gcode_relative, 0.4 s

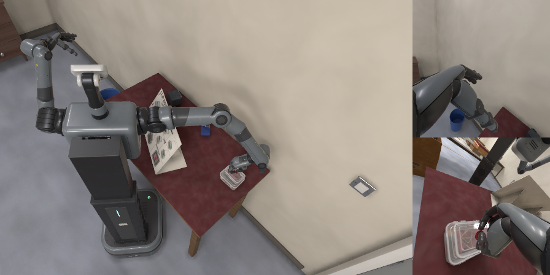R -6 -647 102, 2 5 -100, 7 100 6, 0, tips 17 36 107, 25 56 109, 6 44 75, -13 40 66. L 572 199 507, 25 -75 -62, -97 -19 -16, 96, tips 17 13 122, 29 -106 123, 6 -107 125, -18 -107 121. Base. Camera -715 -270 1476, 56 -14 -81, -10 -99 10

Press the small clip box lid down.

T1 G91 G1 X-0.6 Y5.0 Z-7.7 A0.9 B0.0 C0.0 S0.0
